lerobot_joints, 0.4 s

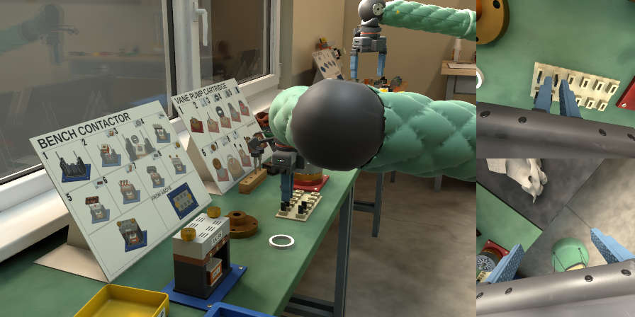R joints 117 48 -98 100 -70 98 -108, 756 -246 281, 0 0 -100, -32 -95 0, 110. L joints 119 63 -121 120 98 -79 70, 657 347 47, 0 0 -100, 31 -95 0, 14. Torso joints 463. Camera 50 1210 474, 63 -71 -30, -75 -66 -1
{"right_j1.pos": 117.2, "right_j2.pos": 47.8, "right_j3.pos": -98.1, "right_j4.pos": 100.1, "right_j5.pos": -70.0, "right_j6.pos": 98.3, "right_j7.pos": -108.5, "right_grip.pos": 100, "left_j1.pos": 118.7, "left_j2.pos": 63.4, "left_j3.pos": -121.0, "left_j4.pos": 119.6, "left_j5.pos": 98.2, "left_j6.pos": -79.3, "left_j7.pos": 69.9, "left_grip.pos": 13, "t1.pos": 463.1}

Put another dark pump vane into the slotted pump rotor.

{"right_j1.pos": 117.2, "right_j2.pos": 47.8, "right_j3.pos": -98.1, "right_j4.pos": 100.2, "right_j5.pos": -70.0, "right_j6.pos": 98.3, "right_j7.pos": -108.5, "right_grip.pos": 100, "left_j1.pos": 118.3, "left_j2.pos": 63.3, "left_j3.pos": -121.1, "left_j4.pos": 119.5, "left_j5.pos": 98.0, "left_j6.pos": -79.1, "left_j7.pos": 69.8, "left_grip.pos": 12, "t1.pos": 463.2}
